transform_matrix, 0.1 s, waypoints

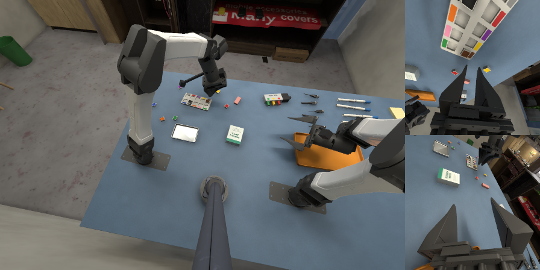R 272 -211 910, 34 87 -35, 78 -6 62, 75. L 420 119 849, 11 -32 -94, 97 24 3, 23. Camera -98 17 1426, 45 12 -88, 26 -97 0
right matrix: -0.522 0.781 0.342 0.272 0.484 -0.059 0.873 -0.211 0.702 0.621 -0.347 0.910; gripper: 0.075
left matrix: -0.213 0.970 0.113 0.420 0.916 0.239 -0.323 0.119 -0.341 0.035 -0.939 0.849; gripper: 0.023

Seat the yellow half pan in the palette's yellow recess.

left matrix: -0.454 0.867 0.205 0.438 0.818 0.496 -0.289 0.112 -0.353 0.037 -0.935 0.852; gripper: 0.030
